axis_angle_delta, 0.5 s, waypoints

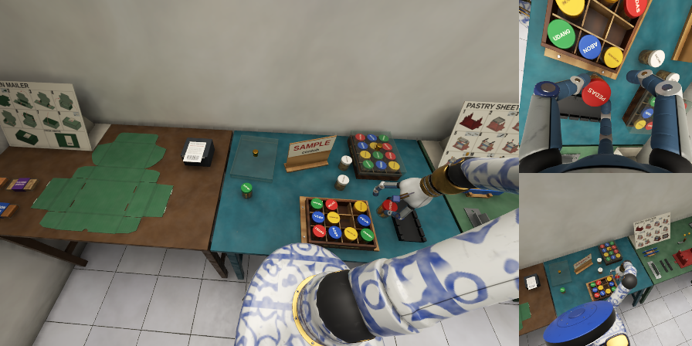R 387 -244 148, 18 25 -95, 98 -11 16, 55, tips 0 -34 147, 37 21 147, -25 16 147. Base. Camera 12 157 795, 58 5 -81, 8 -100 0

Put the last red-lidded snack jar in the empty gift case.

position: 3.0 11.7 -0.7; rotation: 0.02 -0.03 1.00 5.5; gripper: 4.1; thumb: 0.0 0.7 -0.2; index: 0.0 0.0 0.0; middle: 0.6 -0.9 -0.3
base: 0.0 0.0 0.0
